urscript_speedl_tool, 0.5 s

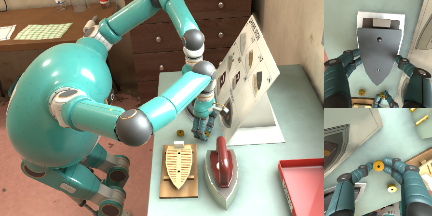R 70 814 954, 0 100 0, -58 0 -81, 22, tips 0 -20 145, 12 20 146, -12 19 146. L 49 797 1143, -2 100 0, 100 2 -5, 74, tips 0 47 145, 12 -45 146, -12 -42 147. Base. Camera 830, -6 59 81, 100 9 0

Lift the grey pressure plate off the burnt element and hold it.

speedl(in_tool([0.000, 0.000, 0.000, 0.00, 0.00, 0.00]), a=5) # right
rq_move(208) # right
set_thumb([0.000, 0.000, 0.000]) # right
set_index([0.000, -0.002, 0.000]) # right
set_middle([0.000, 0.000, 0.000]) # right
speedl(in_tool([-0.001, 0.000, -0.035, 0.00, 0.00, 0.00]), a=5) # left
rq_move(136) # left
set_thumb([0.000, 0.000, 0.000]) # left
set_index([0.000, 0.000, 0.000]) # left
set_middle([0.000, 0.000, 0.000]) # left
set_base([0.000, 0.000, 0.000])
